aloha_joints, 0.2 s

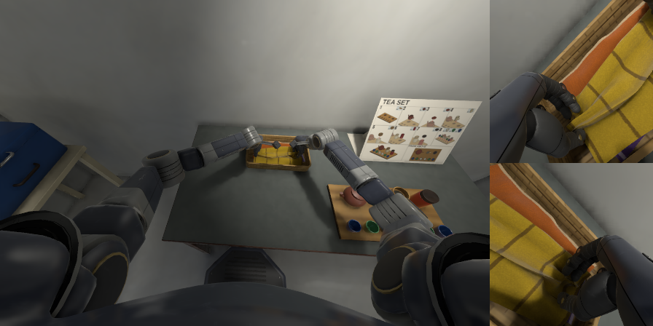R joints 42 51 -76 63 43 -49 11, 621 -234 40, -4 -1 -100, 98 18 -4, 23, tips 15 29 124, 24 66 126, 6 66 125, -10 40 66, -21 39 59. L joints 3 59 -81 51 33 -52 50, 614 -31 40, -4 1 -100, -98 20 4, 22, tips 15 -29 124, 23 -66 125, 6 -66 125, -10 -40 65, -21 -39 59. Torso joints 605. Base. Head 3 56. Camera 103 3 696, 56 3 -83, 5 -100 0
[0.046, 1.023, -1.410, 0.895, 0.578, -0.900, 0.871, 0.23, 0.015, -0.029, 0.124, 0.023, -0.066, 0.125, 0.006, -0.066, 0.125, -0.010, -0.040, 0.065, -0.021, -0.039, 0.059, 0.728, 0.897, -1.333, 1.097, 0.754, -0.852, 0.200, 0.23, 0.015, 0.029, 0.124, 0.024, 0.066, 0.126, 0.006, 0.066, 0.125, -0.010, 0.040, 0.066, -0.021, 0.039, 0.059, 0.605, 0.000, 0.000, 0.000, 0.050, 0.976]

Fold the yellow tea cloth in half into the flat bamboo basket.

[0.043, 1.025, -1.407, 0.897, 0.593, -0.918, 0.860, 0.50, 0.015, -0.015, 0.125, 0.024, -0.078, 0.126, 0.006, -0.078, 0.125, -0.010, -0.040, 0.066, -0.021, -0.039, 0.059, 0.736, 0.894, -1.336, 1.111, 0.753, -0.868, 0.204, 0.50, 0.015, 0.015, 0.125, 0.024, 0.078, 0.125, 0.006, 0.079, 0.125, -0.010, 0.041, 0.066, -0.021, 0.039, 0.059, 0.605, 0.000, 0.000, 0.000, 0.049, 0.976]
